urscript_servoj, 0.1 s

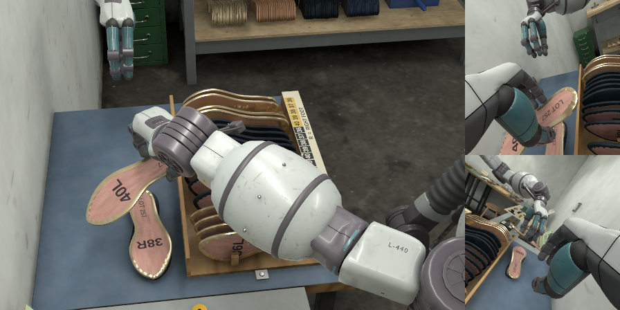R joints 85 40 -53 78 120 -71 -66, 787 -123 215, 1 43 -90, -1 90 43, 36, tips 22 30 153, 30 86 155, 6 86 154. L joints 80 51 -59 102 94 -49 -22, 726 109 162, 4 -29 -96, -48 84 -27, 51, tips 22 -20 153, 30 -92 155, 6 -90 154. Torso joints 478. Base. Camera 712 1062 993, -10 -75 -66, -99 12 1
servoj([1.4824, 0.7049, -0.9265, 1.3645, 2.0994, -1.2473, -1.1493]) # right
rq_move(177) # right
set_thumb([0.022, 0.030, 0.153]) # right
set_index([0.030, 0.086, 0.155]) # right
set_middle([0.006, 0.086, 0.154]) # right
servoj([1.3950, 0.8873, -1.0299, 1.7856, 1.6413, -0.8599, -0.3795]) # left
rq_move(146) # left
set_thumb([0.022, -0.020, 0.153]) # left
set_index([0.030, -0.092, 0.155]) # left
set_middle([0.006, -0.090, 0.154]) # left
set_torso([0.478])
set_base([0.000, 0.000, 0.0000])

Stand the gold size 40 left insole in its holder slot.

servoj([1.4593, 0.6664, -0.9139, 1.3849, 2.1213, -1.1753, -1.1462]) # right
rq_move(176) # right
set_thumb([0.022, 0.029, 0.154]) # right
set_index([0.030, 0.086, 0.154]) # right
servoj([1.3243, 0.8818, -0.9499, 1.7384, 1.8562, -0.8811, -0.6624]) # left
rq_move(178) # left
set_thumb([0.024, -0.042, 0.150]) # left
set_index([0.030, -0.074, 0.151]) # left
set_middle([0.006, -0.085, 0.153]) # left
set_base([0.000, 0.000, -0.0003])
